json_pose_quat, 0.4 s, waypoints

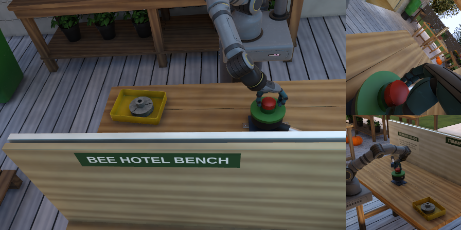R 514 49 124, 1 0 -100, -11 99 0, 53, tips 12 6 104, 18 72 106, 3 72 105. Base. Camera 1263 -109 918, -65 -16 -74, -9 99 -13
{"arm": {"position": [0.514, 0.049, 0.124], "rotation": [0.004, -0.053, 0.999, 0.000], "gripper": 0.053, "thumb": [0.012, 0.006, 0.104], "index": [0.018, 0.072, 0.106], "middle": [0.003, 0.072, 0.105]}, "base": [0.000, 0.000, 0.000]}

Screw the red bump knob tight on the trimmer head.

{"arm": {"position": [0.513, 0.048, 0.123], "rotation": [0.001, -0.501, 0.866, 0.000], "gripper": 0.046, "thumb": [0.012, 0.010, 0.104], "index": [0.018, 0.068, 0.106], "middle": [0.003, 0.068, 0.105]}}
